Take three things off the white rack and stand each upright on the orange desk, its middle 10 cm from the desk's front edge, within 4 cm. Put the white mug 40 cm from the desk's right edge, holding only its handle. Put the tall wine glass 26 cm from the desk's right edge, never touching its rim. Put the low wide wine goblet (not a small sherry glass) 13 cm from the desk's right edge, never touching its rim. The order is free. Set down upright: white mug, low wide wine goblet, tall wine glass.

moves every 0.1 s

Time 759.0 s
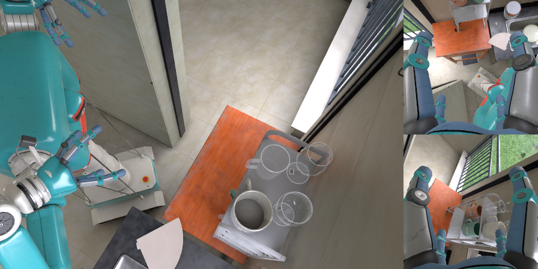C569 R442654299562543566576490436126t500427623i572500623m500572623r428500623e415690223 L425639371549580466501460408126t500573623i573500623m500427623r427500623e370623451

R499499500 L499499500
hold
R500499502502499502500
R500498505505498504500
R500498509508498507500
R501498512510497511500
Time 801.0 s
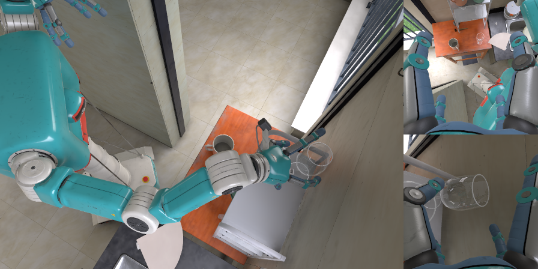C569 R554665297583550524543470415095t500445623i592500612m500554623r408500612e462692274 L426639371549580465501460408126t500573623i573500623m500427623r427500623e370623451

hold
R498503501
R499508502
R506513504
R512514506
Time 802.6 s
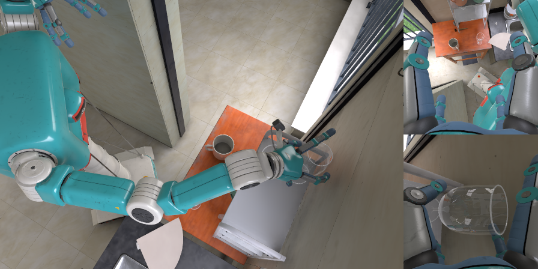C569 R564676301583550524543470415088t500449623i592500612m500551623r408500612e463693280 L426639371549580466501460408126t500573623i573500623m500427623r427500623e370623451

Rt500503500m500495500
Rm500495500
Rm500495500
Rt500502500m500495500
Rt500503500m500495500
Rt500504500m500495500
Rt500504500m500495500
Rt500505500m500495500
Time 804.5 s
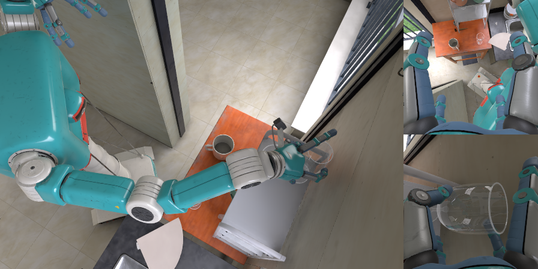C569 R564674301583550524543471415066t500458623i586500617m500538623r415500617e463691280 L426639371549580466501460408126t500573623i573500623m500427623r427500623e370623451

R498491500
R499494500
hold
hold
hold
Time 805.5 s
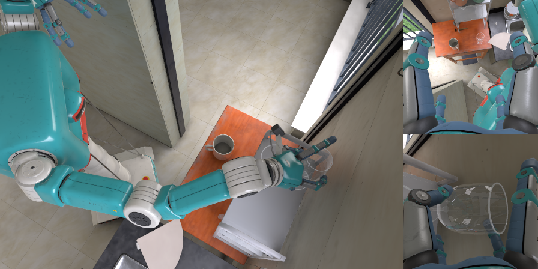C569 R561671294583550524543470415066t500458623i584500618m500538623r416500618e462691276 L426639371549580465501460408126t500573623i573500623m500427623r427500623e370623451

R480492468
R471490469
R462489474500501500500e488513467
R454487484
R449486494500501500500
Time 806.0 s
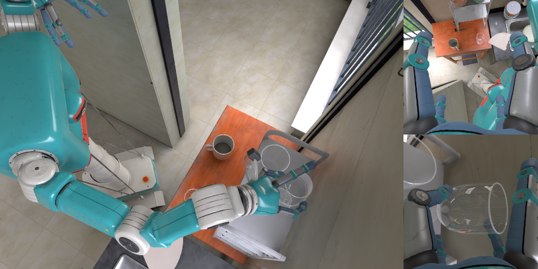C569 R544667280583550523542470414066t500458623i584500618m500538623r416500618e457697261 L426639371549580465501460408126t500573623i573500623m500427623r427500623e370624451

R448486502500501500500
R448489507501502501500
R450495514501502501500
R454501523500502500500e492507488
R464510533500502500500e490501485
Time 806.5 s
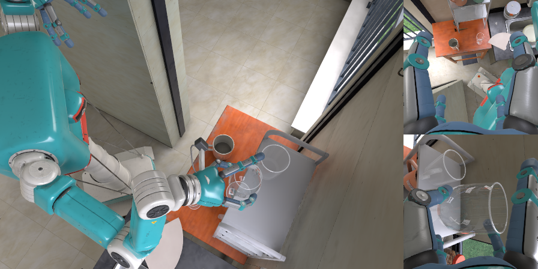C569 R518663286584550520539470413066t500458623i584500618m500538623r416500618e452702252 L426639371549580466501460408126t500573623i573500623m500427623r427500623e370623451

R474519540501503500500e493502490
R485526543501503501500
R494529544500502501500
R499532542500502500500
R499535539500502500500
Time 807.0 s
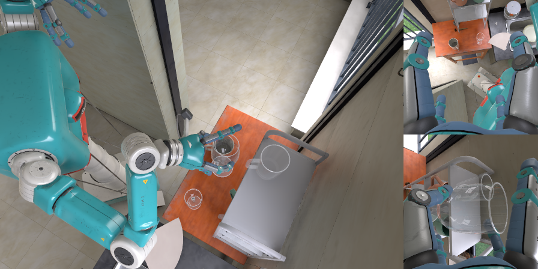C569 R511679309585550516534470411066t500458623i584500618m500538623r416500618e453707255 L426639371549580466501460408126t500573623i573500623m500427623r427500623e370623451

R498538533500502500500
R497542528500503500500
R496546524
R496547519500502500500e496527505
R496549515500502500500e493527502
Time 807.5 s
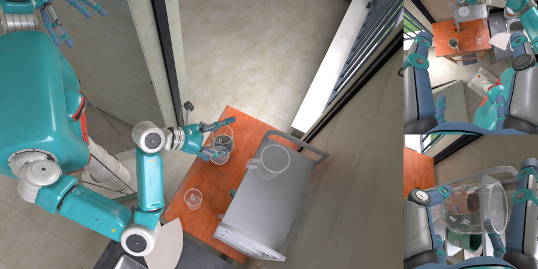C569 R510703323586550512530470409066t500458623i584500618m500538623r416500618e454721261 L426639371549580465501460408126t500573623i573500623m500427623r427500623e370623451

R495550511500502500500e490529500
R494550507500502500500e486530497
R494550504500502500500e484530496
R495552503500502500500
R495552502500502500500
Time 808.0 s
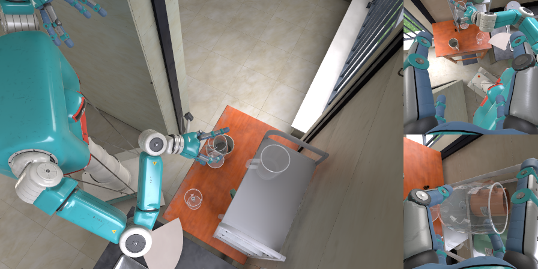C569 R508731327586550508526470408066t500458623i584500618m500538623r416500618e447737260 L426639371549580466501460408126t500573623i573500623m500427623r427500623e370623451

R494551501500502500500
R494551500500502500500
R494552501500502500500
R494551501500502500500e479523499
R494551501500502500500e480520500
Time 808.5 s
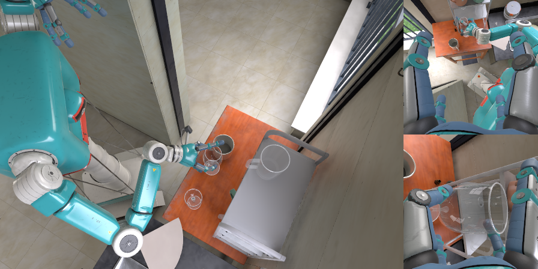C569 R505761328586550505523470407066t500458623i584500618m500538623r416500618e435752260 L426639371549580465501460408126t500573623i573500623m500427623r427500623e370623451

R494551501500502500500e480519502
R494551501e480519504
R494550501500501500500e482518505
R495547501500502500500e484516506
R495542501e487513507
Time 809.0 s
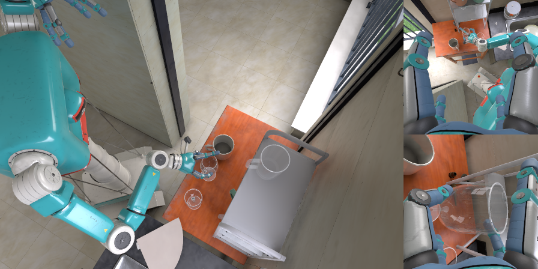C569 R502789328586550502520470407066t500458623i584500618m500538623r416500618e425762262 L426639371549580466501460408126t500573623i573500623m500427623r427500623e370623451

R497533501e490510506
R498526500e492508505
R499518500e495505504
R499511499e497503503
R499504500e499501502
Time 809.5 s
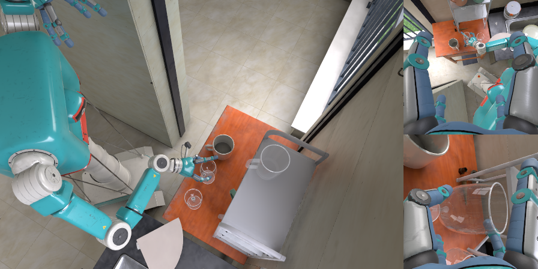C569 R502802328586550502519470406066t500458623i584500618m500538623r416500618e421766265 L426639371549580465501460408126t500573623i573500623m500427623r427500623e370623451

R499500500e500500501
hold
hold
R499502500
R499506500501501499500
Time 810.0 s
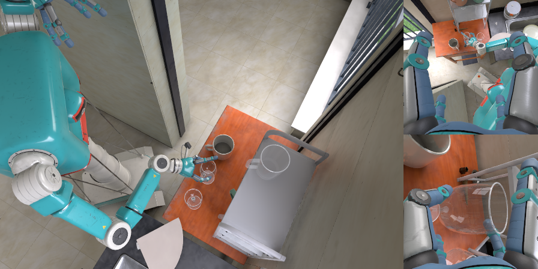C569 R501803328586550502519470406066t500458623i584500618m500538623r416500618e421766265 L426639371549580466501460408126t500573623i573500623m500427623r427500623e370623451

R499510500
R499512500501500499500
R499512499e489508505
R499509500501500499500e488509506
R499506500501500499500e493505504
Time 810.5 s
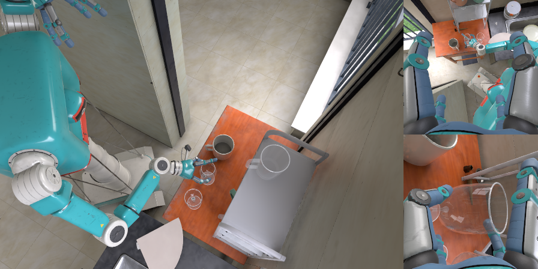C569 R501810328587549502518472406066t500458623i584500618m500538623r416500618e417769268 L426639371549580465501460408126t500573623i573500623m500427623r427500623e370623451

R500503500t500513497m500482496e497502502
Rt500504499m500494499
Rt500499500m500501500
Rt500498500m500502500
Rt500497500m500503500
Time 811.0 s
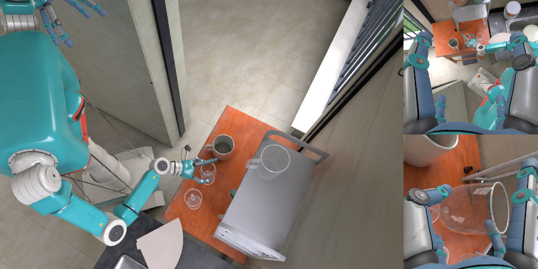C569 R502811329588548503518472406070t500457623i584500618m500540623r416500618e416770268 L425639371549580466501460408126t500573623i573500623m500427623r427500623e370623451

R499500499t500496500m500504500
Rt500489500i506500496m500512500r494500496
Rt500492500i505500496r495500496
Rt500495500i509500493r491500493
hold
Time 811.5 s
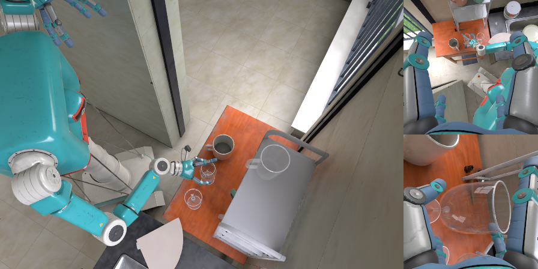C569 R501811328588548502518472406090t500447623i587500616m500551623r413500616e416770268 L425639371549580465501460408126t500573623i573500623m500427623r427500623e370623451

hold
Ri504500497r496500497
Ri503500497r497500497
Ri503500497r497500497
Ri503500497r497500497
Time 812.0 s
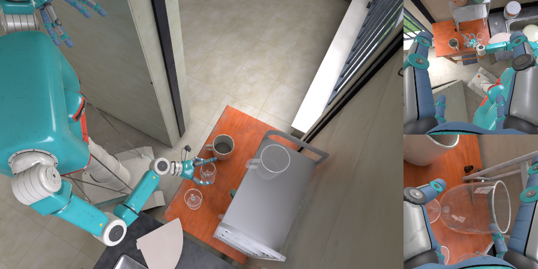C569 R501811328588548502518472406091t500448623i593500611m500552623r408500612e416770268 L425639371549580466501460408126t500573623i573500623m500427623r427500623e370623451

Rr498500498
Ri502500498r498500498
R499499500
R495497500
R489493499r496500497
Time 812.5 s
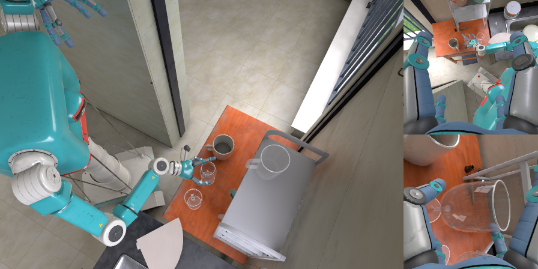C569 R500810328587548503518472406091t500448623i596500608m500552623r410500614e415770268 L426639371549580465501460408126t500573623i573500623m500427623r427500623e370623451

R481488499
R473483499
R465477498r497500497e484501485
R462472498r497500497e484499485
R466472498r497500497e485499488
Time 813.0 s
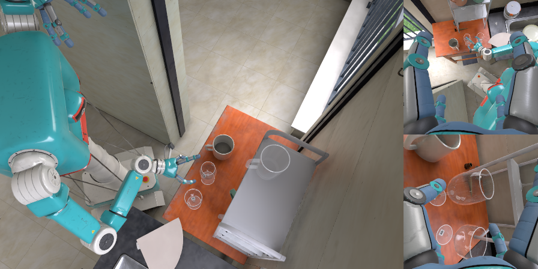C569 R483799328587548503518472406091t500448623i596500608m500552623r407500612e408771261 L425639371549580465501460408126t500573623i573500623m500427623r427500623e370623451

R474474499r498500498e489500493
R484480499e494500496
R491487500e497500498
R496493500r498500498
Rr496500496
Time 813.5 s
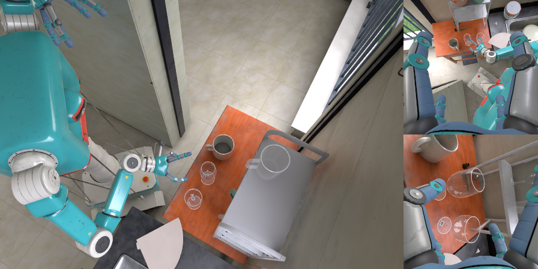C569 R477792327587549503518472406091t500448623i596500608m500552623r409500613e404770259 L425639371549580466501460408126t500573623i573500623m500427623r427500623e370623451

hold
hold
hold
hold
R500499501
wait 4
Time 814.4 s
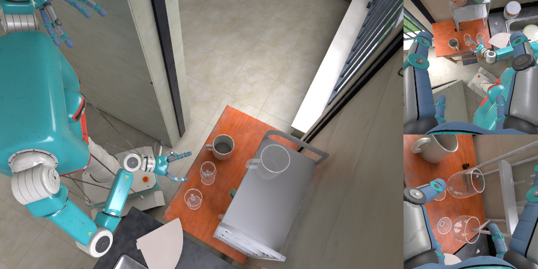C569 R477792328587548503518472406091t500448623i596500608m500552623r408500612e404771259 L425639371549580465501460408126t500573623i573500623m500427623r427500623e370623451

hold
hold
hold
hold
hold
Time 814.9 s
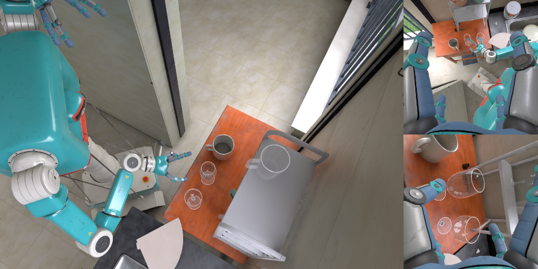C569 R477792328587548503518472406091t500448623i596500608m500552623r408500612e404771259 L425639371549580465501460408126t500573623i573500623m500427623r427500623e370623451

done
